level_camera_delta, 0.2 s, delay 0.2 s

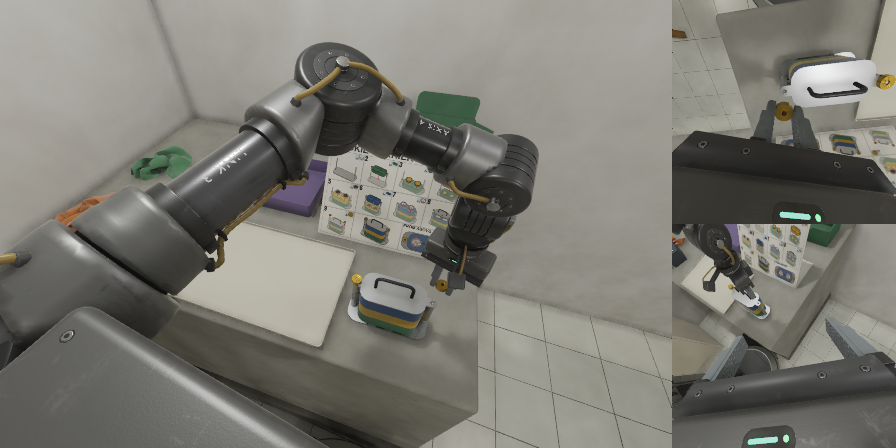R 446 284 132, -31 71 64, 90 0 43, 110. L 217 510 313, -1 100 0, -78 0 62, 23. Base. Camera 710, 0 73 69, 100 0 0

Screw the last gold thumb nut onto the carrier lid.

R499500500 L498529500500500499494 B500500500
